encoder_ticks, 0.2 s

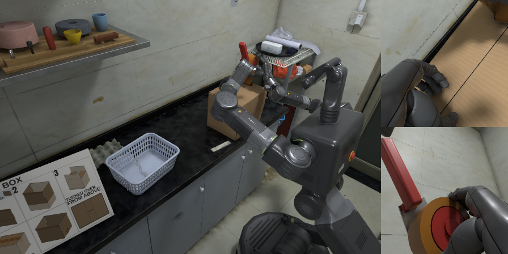R joints 55 51 -43 123 -45 -63 110, 588 -257 369, 100 7 -1, 4 -41 91, 96, tips 13 -9 123, 21 105 123, 4 106 126, -12 104 122, -28 100 105. L joints 115 6 -87 76 73 -76 56, 584 -89 248, 1 -1 -100, -96 29 -1, 42, tips 15 -21 124, 21 -78 125, 4 -77 125, -12 -79 122, -28 -80 109. Torso joints 182. Base. Camera -160 933 934, 58 -56 -60, -69 -73 2
2670,2626,1563,3453,1539,1331,3297,96,13,-9,123,21,105,123,4,106,126,-12,104,122,-28,100,105,3356,2112,1059,2910,2883,1182,2689,42,15,-21,124,21,-78,125,4,-77,125,-12,-79,122,-28,-80,109,182,0,0,2048

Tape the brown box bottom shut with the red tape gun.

2670,2625,1564,3453,1542,1329,3296,85,12,26,124,18,82,127,5,85,127,-11,94,124,-27,100,104,3354,2112,1057,2910,2883,1182,2688,46,15,-18,124,21,-78,125,4,-77,125,-12,-79,122,-27,-81,109,182,0,0,2048
